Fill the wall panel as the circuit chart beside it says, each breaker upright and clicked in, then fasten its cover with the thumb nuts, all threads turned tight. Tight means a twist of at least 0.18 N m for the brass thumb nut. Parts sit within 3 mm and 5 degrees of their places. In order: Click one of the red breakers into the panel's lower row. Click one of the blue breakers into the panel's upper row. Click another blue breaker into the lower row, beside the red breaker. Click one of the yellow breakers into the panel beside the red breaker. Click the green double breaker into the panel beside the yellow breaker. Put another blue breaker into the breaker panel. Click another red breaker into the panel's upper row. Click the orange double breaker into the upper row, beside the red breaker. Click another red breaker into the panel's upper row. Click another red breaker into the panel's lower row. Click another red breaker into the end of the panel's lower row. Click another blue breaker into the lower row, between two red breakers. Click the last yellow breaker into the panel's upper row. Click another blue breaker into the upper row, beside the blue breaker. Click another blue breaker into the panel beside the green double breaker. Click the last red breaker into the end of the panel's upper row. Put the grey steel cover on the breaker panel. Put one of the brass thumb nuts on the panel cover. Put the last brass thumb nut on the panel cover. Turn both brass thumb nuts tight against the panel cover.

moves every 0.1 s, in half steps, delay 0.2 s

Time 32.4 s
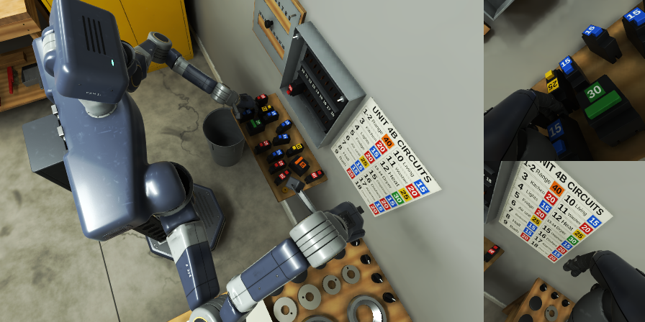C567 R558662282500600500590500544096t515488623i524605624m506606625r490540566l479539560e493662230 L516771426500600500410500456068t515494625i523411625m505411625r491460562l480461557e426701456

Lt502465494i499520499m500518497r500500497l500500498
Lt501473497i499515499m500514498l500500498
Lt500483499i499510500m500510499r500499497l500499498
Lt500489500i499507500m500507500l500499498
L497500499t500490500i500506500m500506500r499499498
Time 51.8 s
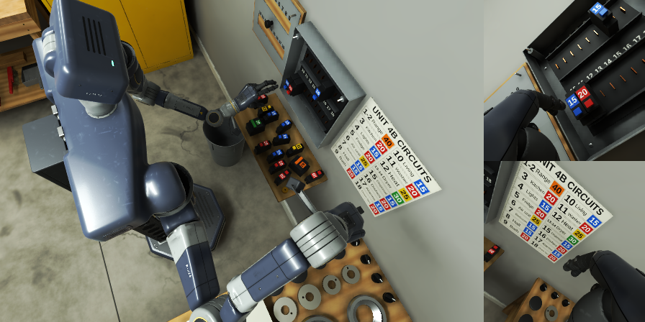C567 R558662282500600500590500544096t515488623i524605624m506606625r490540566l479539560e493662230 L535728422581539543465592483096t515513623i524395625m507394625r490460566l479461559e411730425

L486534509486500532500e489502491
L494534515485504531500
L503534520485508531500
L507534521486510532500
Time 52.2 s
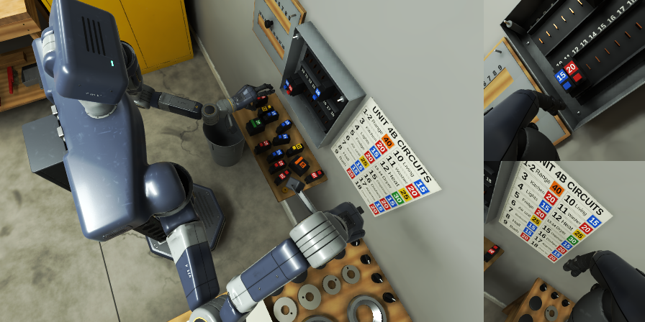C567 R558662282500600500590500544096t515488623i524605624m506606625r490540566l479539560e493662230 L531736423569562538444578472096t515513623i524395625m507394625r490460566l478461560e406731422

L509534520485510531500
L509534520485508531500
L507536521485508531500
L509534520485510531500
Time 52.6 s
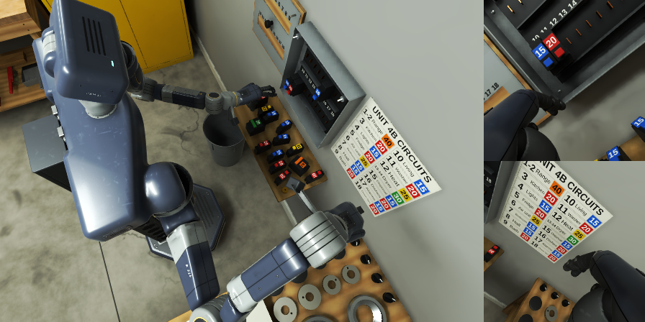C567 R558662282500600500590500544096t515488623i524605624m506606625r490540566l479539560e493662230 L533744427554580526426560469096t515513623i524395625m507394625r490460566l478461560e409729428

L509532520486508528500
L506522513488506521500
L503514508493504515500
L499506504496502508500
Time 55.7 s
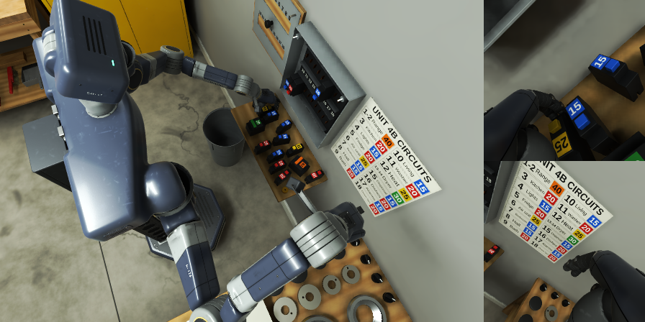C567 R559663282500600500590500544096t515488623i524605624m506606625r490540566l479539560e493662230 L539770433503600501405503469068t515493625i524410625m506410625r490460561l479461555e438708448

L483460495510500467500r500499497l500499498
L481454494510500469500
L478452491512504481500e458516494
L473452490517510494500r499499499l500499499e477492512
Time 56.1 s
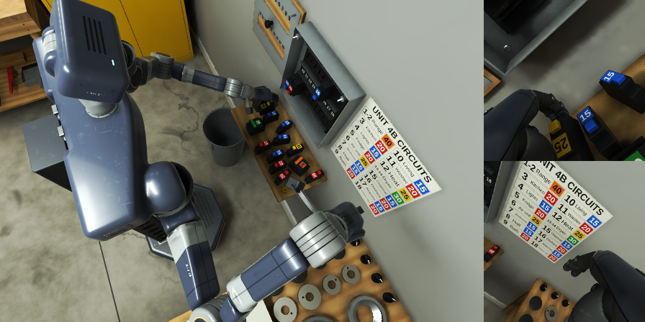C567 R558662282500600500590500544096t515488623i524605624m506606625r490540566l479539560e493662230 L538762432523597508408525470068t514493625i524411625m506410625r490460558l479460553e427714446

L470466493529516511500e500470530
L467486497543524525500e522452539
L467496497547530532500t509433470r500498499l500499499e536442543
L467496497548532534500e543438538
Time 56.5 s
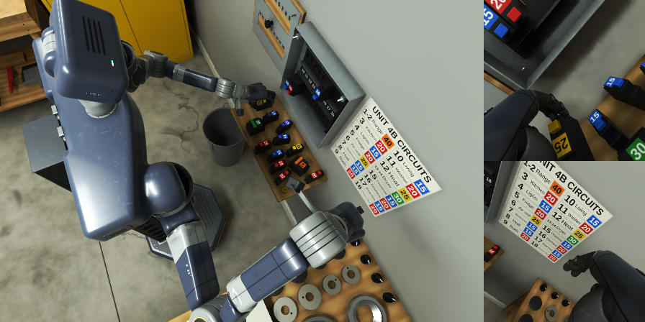C567 R558662282500600500590500544096t515488623i524605624m506606625r490540566l479539560e493662230 L532754431525594523405529485068t513493625i524411625m506410625r490459557l478459552e421714447

L467494497547534537500
L467490497547534537500
L471486495545536537500
L473484495543538538500
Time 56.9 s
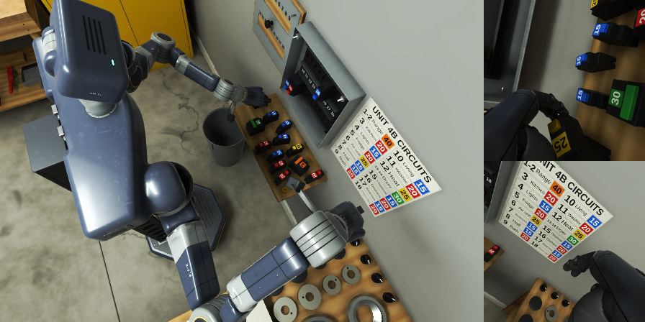C567 R558662282500600500590500544096t515488623i524605624m506606625r490540566l479539560e493662230 L525753432510585552401502515068t514493624i524410625m506410625r490457556l478458551e430701455

L478480493542540536500e556434508
L482476491542542534500e556434502
L490472489541544532500e556434496
L495470485538546531500e554436490
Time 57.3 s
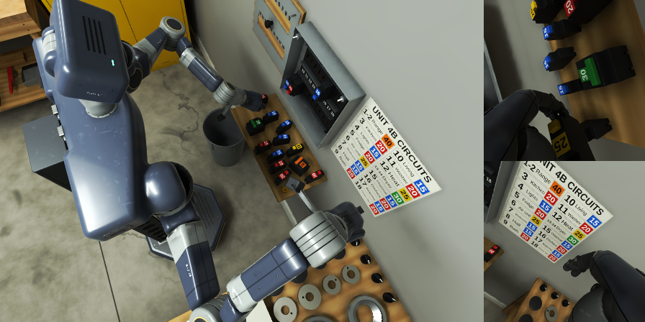C567 R558662282500600500590500544096t515488623i524605624m506606625r490540566l479539560e493662230 L520749431508565576414467538068t514493624i524410625m506410625r490457556l478458551e441687458

L502466482539548527500
L510462480538550525500
L516460478538550523500
L521458476539552520500t509434472
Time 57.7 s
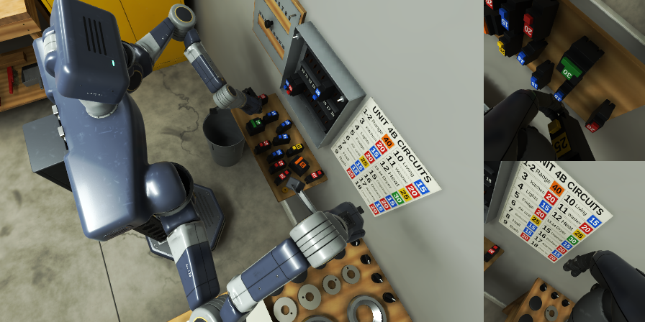C567 R558662282500600500590500544096t515488623i524605624m506606625r490540566l479539560e493662230 L521741428526543586441436550068t514493624i524410625m506410625r490457556l478458551e452673457

L526456470540552518500e541440471
L529454467541552515500e541440465
L532452464543552515500e537444462
L533452461543552513500e531446462
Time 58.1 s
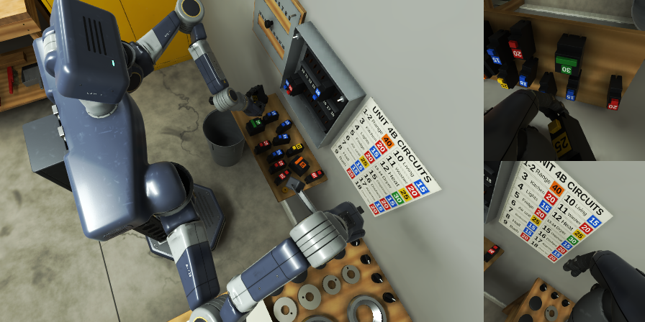C567 R558662282500600500590500544096t515488623i524605624m506606625r490540566l479539560e493662230 L527731421555523580472414543068t515493624i524410625m506410625r490457556l478458551e462660451

L532450459543550513500
L530450458544548512500
L535458467539542508500
L540468480529532505500
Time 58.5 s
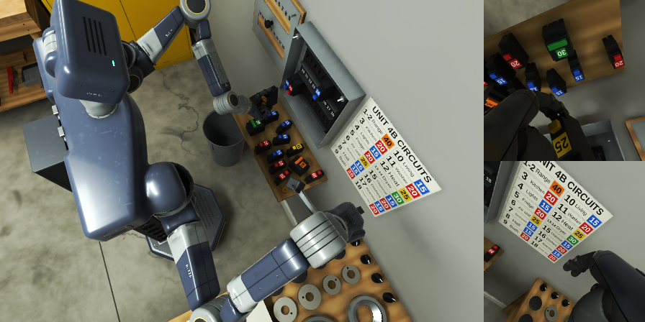C567 R558662282500600500590500544096t515488623i524605624m506606625r490540566l479539560e493662230 L536720411581506558494402519068t515493624i524410625m506410625r490457556l478458551e469648443

L535480496516518503500
L526492508507506502500
L513498508
hold
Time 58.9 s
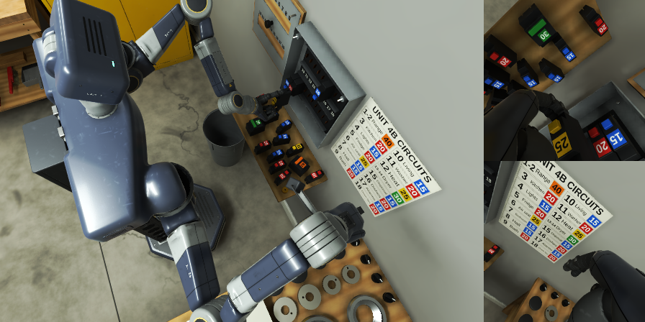C567 R558662282500600500590500544096t515488623i524605624m506606625r490540566l479539560e493662230 L545714407591500541500400500068t515493624i524410625m506410625r490457556l478458551e471641437

L496498501
hold
hold
hold
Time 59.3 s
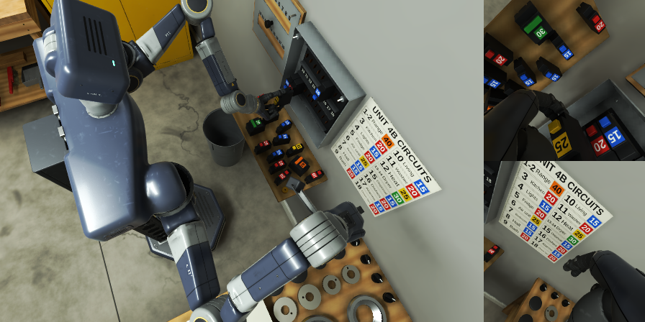C567 R558662282500600500590500544096t515488623i524605624m506606625r490540566l479539560e493662230 L546714408591500541500400500068t515493624i524410625m506410625r490457556l478458551e471641437

L508500504
L521500505503500501500t507433471e509500489
L534500512e509500489
L542498517e506504494
L543498521
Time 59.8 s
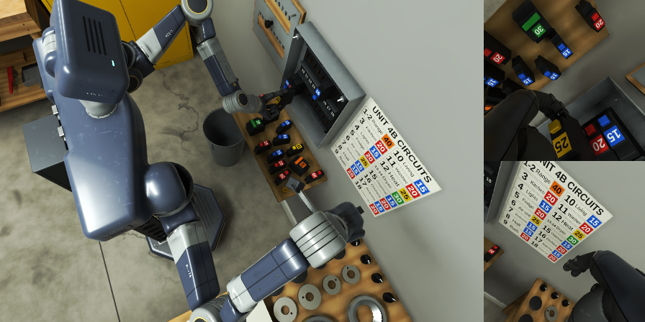C567 R558662282500600500590500544096t515488623i524605624m506606625r490540566l479539560e493662230 L549714408591500541500400499068t515493624i524410625m506410625r490457556l478458551e472641436

L542498524
L537498521
L529496515
L513498508
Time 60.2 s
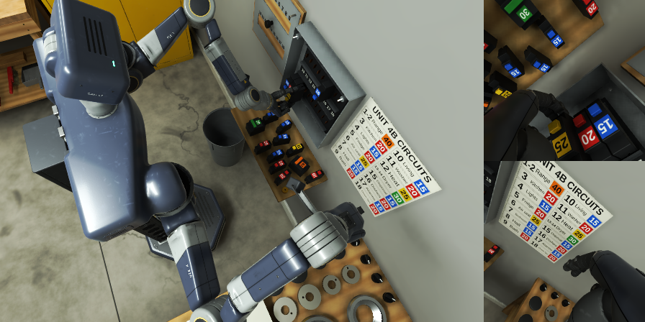C567 R558662282500600500590500544096t515488623i524605624m506606625r490540566l479539560e493662230 L559714412591500541501400499068t515493624i524410625m506410625r490457556l478458551e473643435

hold
hold
hold
L512498511
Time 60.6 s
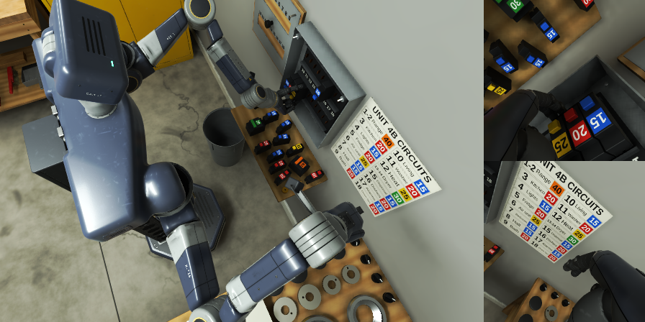C567 R558662282500600500590500544096t515488623i524605624m506606625r490540566l479539560e493662230 L562714414591500541501400499068t515493624i524410625m506410625r490457556l478458551e474644435

L522498516
L523498517
L522498516
L523498517
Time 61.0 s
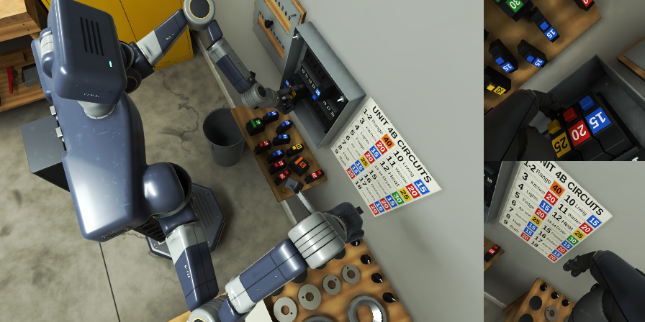C567 R557662282500600500590500544096t515488623i524605624m506606625r490540566l479539560e493662230 L563714414591500541501400499068t515494624i524411625m506411625r490457556l478458551e474644435

L520498514
L504496505e499492498
L489498498e497488499
L485498494
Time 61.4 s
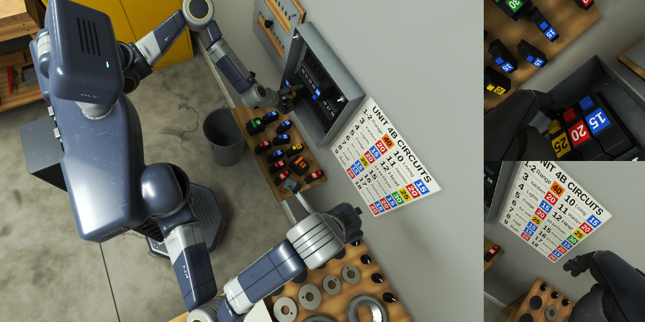C567 R557662281500600500590500544096t515488623i524605624m506606625r490540566l479539560e493662230 L563714414591500541501400499068t515494624i524411625m506411625r490457556l478458551e474645435

hold
hold
hold
hold
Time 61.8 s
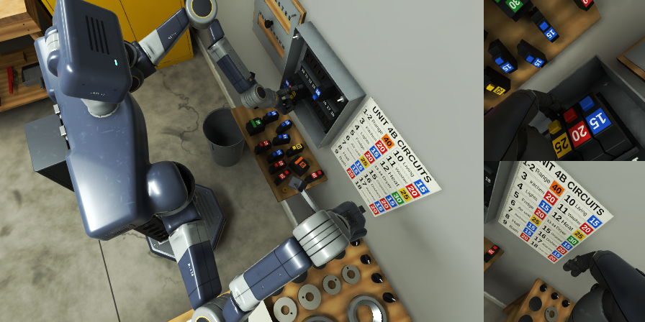C567 R559663282499600500590500544096t515488623i524605624m506606625r490540566l479539560e493662230 L563714414591500541500400499068t515494624i524411625m506411625r490457556l478458551e474643435

hold
L490498497t505445484i498527498m500526495
L493498498t501480499i499509500m500509499
Lt500501500i500499500m500499500
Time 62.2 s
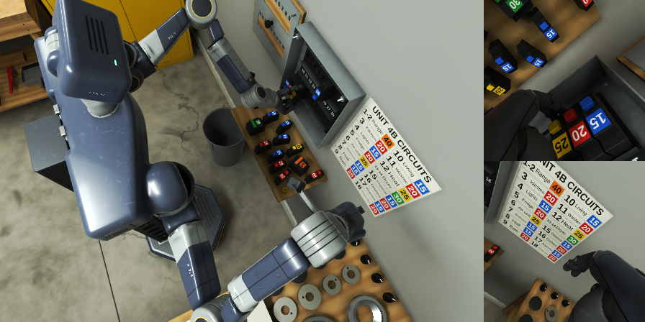C567 R559663282500600500590500544096t515488623i524605624m506606625r490540566l479539560e493662230 L563714414591500541500400499068t515494624i524411625m506411625r490457556l478458551e474643435

L489498498t500503500i500499500m499499500
L478498491t500503499i500498500m500498500
L463500485t500504499i500497500m500497500
L443502482496496499500t500512499i500489500m500488500r500502504l501502502
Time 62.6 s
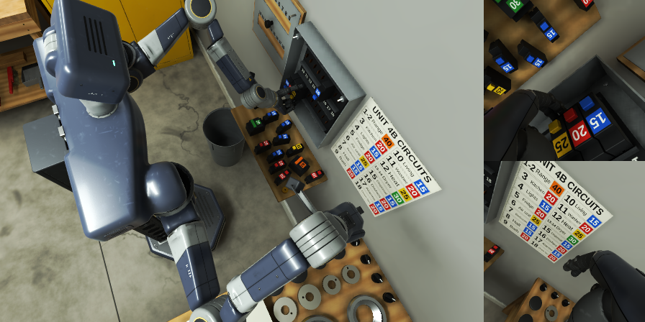C567 R558662282500600500590500544096t515488623i524605624m506606625r490540566l479539560e493662229 L562714414591500541500400499073t515496624i524408625m506408625r490457556l478458551e474643435

L428506481490490497500t500516499i500487499m500486500r500501504l500501503
L423520491481476494500t500514499r500502507l501502506e497514510
L423534504470464492500t500507499m500496500r500500504l500501503e495526517
L426542513460454488500t500501500r500500504
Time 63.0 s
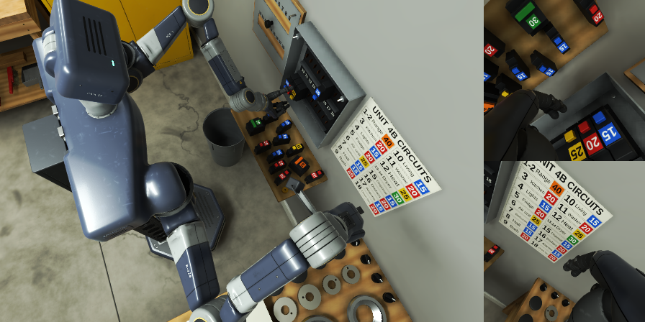C567 R558662282500600500590500544096t515488623i524605624m506606625r490540566l479539560e493662230 L551715410590501544500400502094t515507623i524397625m506398626r490458559l478459553e472643437

L433544519457450487500r500500502l501501503
L438544524459448487500r500500502
L444542522461446486500t500499500r500500502
L449542518462446483500r500501501
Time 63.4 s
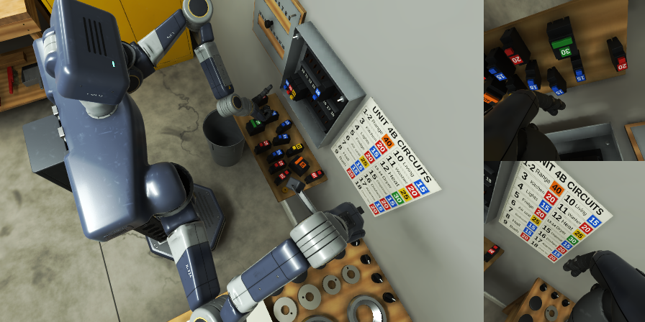C567 R558662282500600500590500544096t515488623i524605624m506606625r490540566l479539560e493662230 L535724413572511569487405528096t515513623i524394624m506394625r490459564l478461556e470651442

L453540516464446481500r500501501l500500501e478552522
L456538513463448479500r500501501e477550519
L460538512464448476500
L465536510464448475500
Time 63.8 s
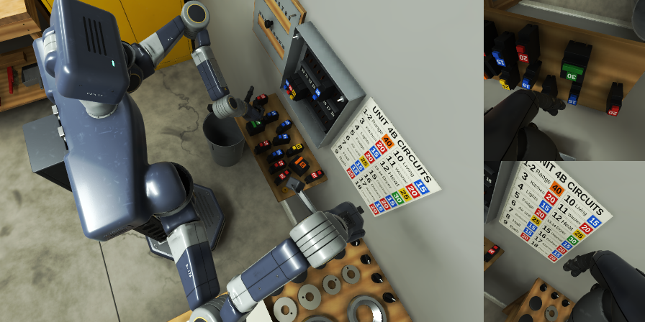C567 R558662282500600500590500544096t515488623i524605624m506606625r490540566l479539560e493662230 L522734418541527587461419544096t515513623i524394624m506394625r490459565l479461559e466664448

L472532505465450472500
L480530503466452469500
L487528500465452468500
L496526499465454466500e462552507
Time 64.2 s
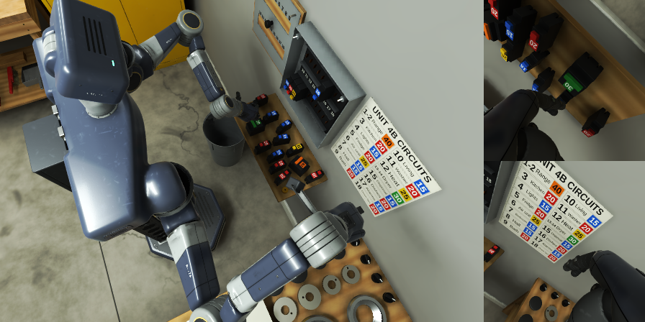C567 R558662282500600500590500544096t515488623i524605624m506606625r490540566l479539560e493662230 L514743420513547587430442542096t515512623i524394624m506394625r490460566l479461560e458676452

L503522497463458462500e460550506
L509518495463460460500e456552502
L513516494461460461500
L519514493461462461500
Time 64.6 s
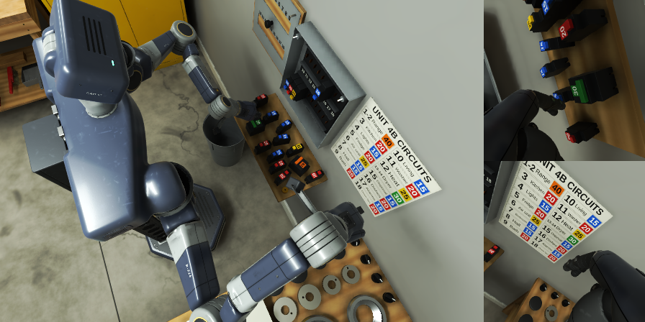C567 R558662282500600500590500544096t515488623i524605624m506606625r490540566l479539560e493662230 L513749419500568573407473525096t515512623i524394624m506394625r490460566l479461560e449689454

L521510493460466459500
L522506490458468459500
L524502490456468460500e453550480
L525500491455468461500e454546478
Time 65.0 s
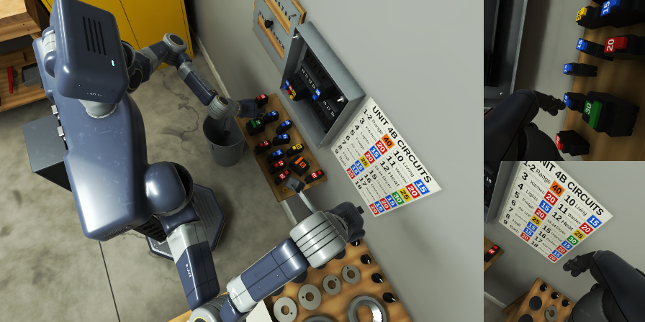C567 R558662282500600500590500544096t515488623i524605624m506606625r490540566l479539560e493662230 L518753417506586550400507499096t515512623i524394624m506394625r490460566l479461560e439701452

L523500492457472462500e455546473
L517500494467480471500
L511498494476486481500
L504498499488492489500
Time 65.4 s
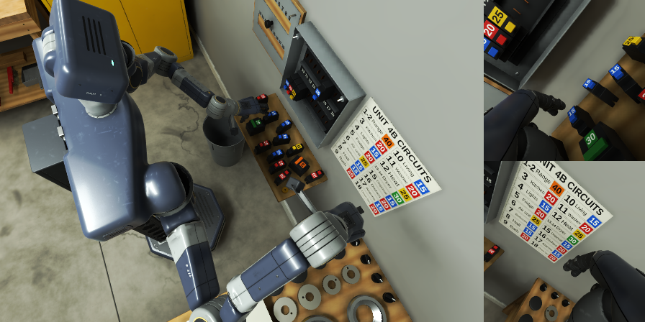C567 R558662282500600500590500544096t515488623i524605624m506606625r490540566l479539560e493662230 L524754413524594523410530470096t515512623i524394624m506394625r490460566l479461560e428712447

hold
hold
hold
L496514499496502512500t500491502i500505501m500505500
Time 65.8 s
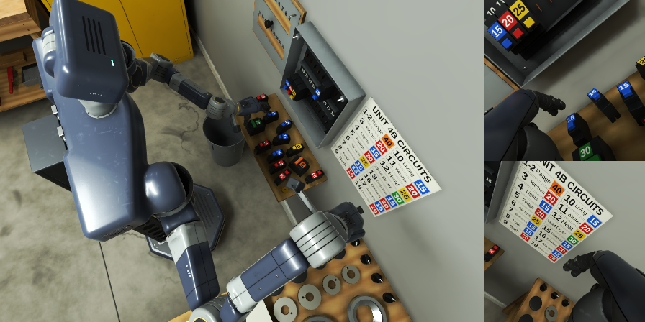C567 R558662282500600500590500544096t515488623i524605624m506606625r490540566l479539560e493662230 L526754412531594514415534460096t515512623i524394624m506394625r490460566l479461560e425716444

L493528498490502527500
L490536497487500530500i500506501
L490538497485500531500i500505500m500505500e529488505
L491534499486500528500e529486505
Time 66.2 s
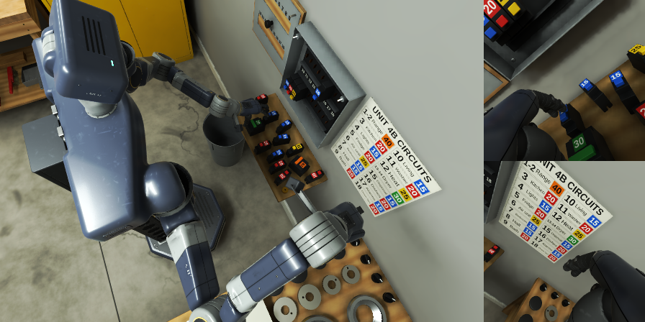C567 R558662282500600500590500544096t515488623i524605624m506606625r490540566l479539560e493662230 L525758412519598509411521460092t515505624i524399625m506398625r490460566l479461560e427715445

L493528498491500522500t500502500i499500500m500499500e524490502
L488516496494500513500t500488502i499507501m500507500r500500499l500499499
L483504495t500502500i500501500m500502500r499500500l500499500
L483500493t500502499r499500500
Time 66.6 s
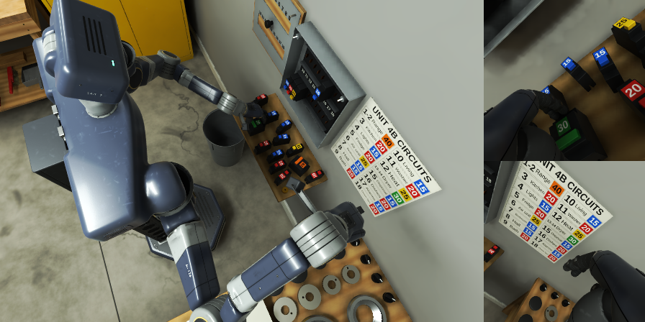C567 R558662282500600500590500544096t515488623i524605624m506606625r490540566l479539560e493662230 L523766411500600501409500459087t515504625i523402626m506401626r490460566l479461560e433713445

L483500493t500504499i500499500m500502500r500500501l500500501
L486500496t501481502i499511501m500513499r500500498l500500499
Lt502462500i499520501m500521498r501500497l500500497
L506498504t501467499r500500497l501500497
